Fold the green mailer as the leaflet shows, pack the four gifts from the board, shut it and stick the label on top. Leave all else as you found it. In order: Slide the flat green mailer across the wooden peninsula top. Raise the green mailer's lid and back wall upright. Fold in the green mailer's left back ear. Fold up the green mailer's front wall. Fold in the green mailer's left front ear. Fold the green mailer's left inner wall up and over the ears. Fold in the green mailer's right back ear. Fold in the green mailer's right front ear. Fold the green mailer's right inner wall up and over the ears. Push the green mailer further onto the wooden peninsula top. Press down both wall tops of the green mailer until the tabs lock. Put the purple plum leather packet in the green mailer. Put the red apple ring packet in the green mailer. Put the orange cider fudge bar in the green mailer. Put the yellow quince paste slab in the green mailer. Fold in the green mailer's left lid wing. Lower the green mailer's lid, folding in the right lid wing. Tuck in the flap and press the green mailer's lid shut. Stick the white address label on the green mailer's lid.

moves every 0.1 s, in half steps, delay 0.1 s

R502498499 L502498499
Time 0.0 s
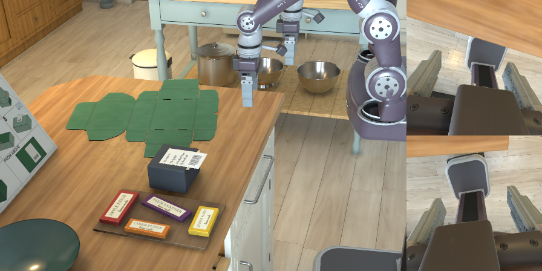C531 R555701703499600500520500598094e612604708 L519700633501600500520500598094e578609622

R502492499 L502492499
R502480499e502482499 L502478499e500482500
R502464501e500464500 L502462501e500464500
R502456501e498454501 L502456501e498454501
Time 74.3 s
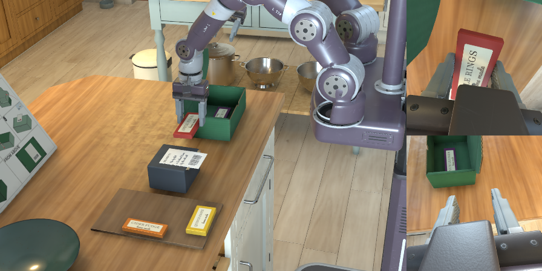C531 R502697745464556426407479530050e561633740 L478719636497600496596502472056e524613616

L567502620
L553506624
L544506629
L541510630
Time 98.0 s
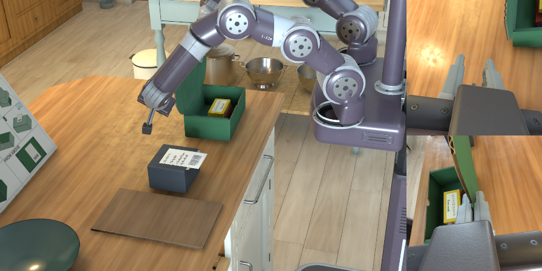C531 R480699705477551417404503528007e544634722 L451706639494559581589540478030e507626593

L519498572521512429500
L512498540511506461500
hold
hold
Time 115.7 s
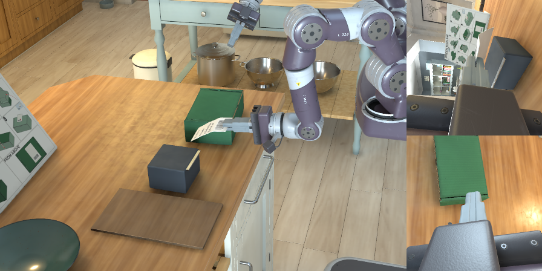C531 R507689708454568442412458520000e586614716 L499707612405513529512599497000e550631590

L528496659499496498500
L539496653499496498500
L550498654499494498500
L559498649
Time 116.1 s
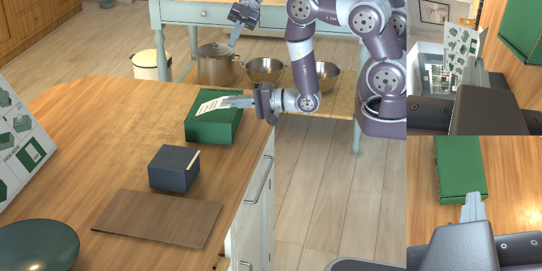C531 R507689708454567442412458520000e586613716 L504707644404514525513599496000e556630627

L568498645499496498500
L570500631499496498500
L549500581
L521498529499500498500
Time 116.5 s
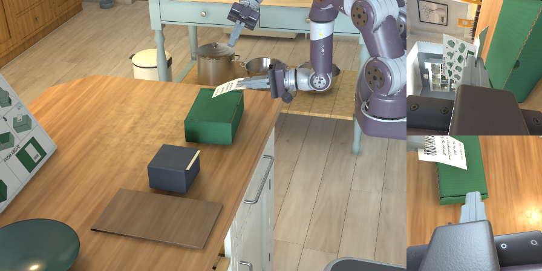C531 R507689708454567442412458520000e586614716 L518707673404515522514599496000e576630651

L502498499
hold
R496504493502500499500 L495502497
R473528471508504498500 L470514505
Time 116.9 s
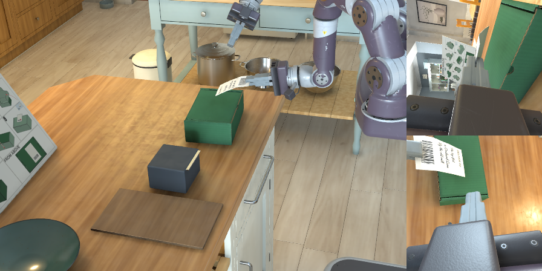C531 R507689708454567442412458520000e586614716 L518707674404516522515599496000e579630654

R444556444514508498500 L442530509
R426570428518510497500 L429546508
R423574425520510496500 L437552506
R433574428518508497500 L470554503
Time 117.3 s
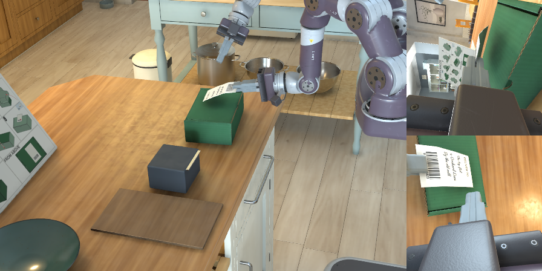C531 R495701697454574451412458520000e578619710 L507714677404516522515599496000e571636654

R447576432514508498500 L499550498
R467572445508506500500 L512532497
R484562461 L508512498
R496546478
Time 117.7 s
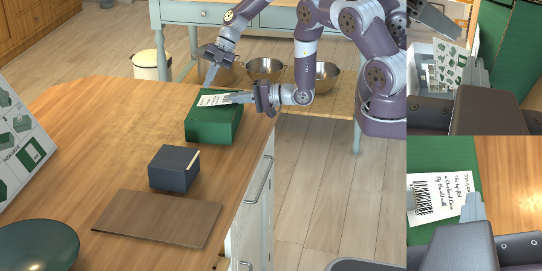C531 R485717685454578459411458520000e568629701 L505723677404515522515599496000e568646656

R500528492
R501518498
R502514499
hold
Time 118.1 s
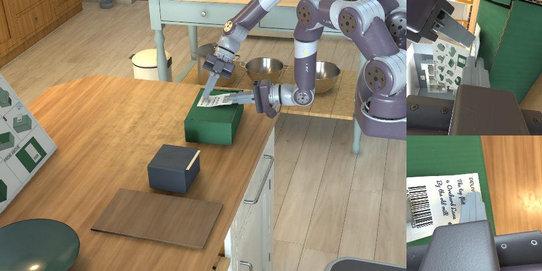C531 R484723683453578459412458521000e566634700 L505723677404516522515599496000e568646656

R501506498502500499500
hold
hold
R501504498 L501494498
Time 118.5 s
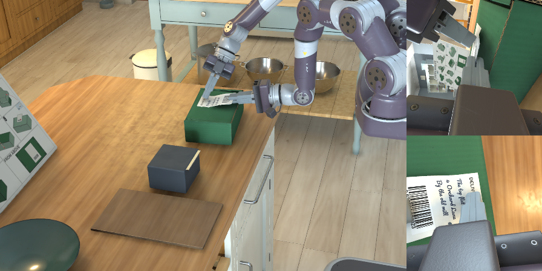C531 R484723683453578460412457520000e565635700 L505723677404516522515599496000e567646656

R501502498 L501488498502500499512
hold
hold
hold
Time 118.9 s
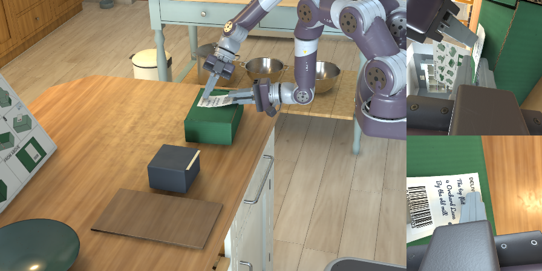C531 R484723683453578460412457520000e565635700 L505722677404516522516599496012e568645656

L508498498
L539496484
R502500499 L568490467
R506488498 L552474443
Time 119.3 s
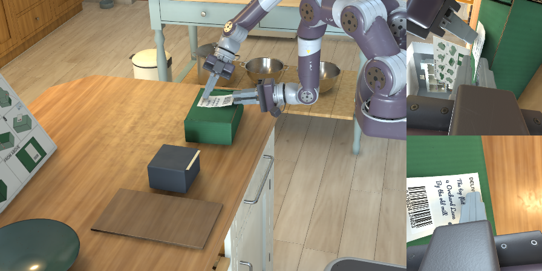C531 R484723683453578460412458520000e565635700 L510722675404516522516599497012e569644656

R513478496 L514458421501500502513
R536480489 L491450407
R556492484 L484450403500498500523
R549508488 L484448403
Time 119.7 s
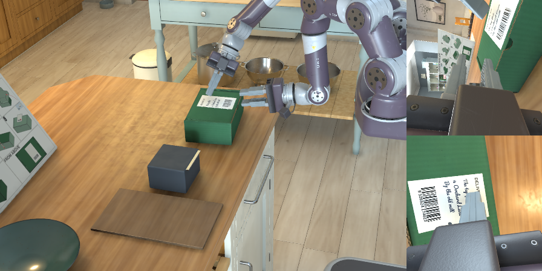C531 R489720682453578459412458521000e568631699 L513713659404516523516599497036e569637650

R525518495 L483448407499500502511
R508520500 L481448408
R502512499 L483454413501498502512
L492470444
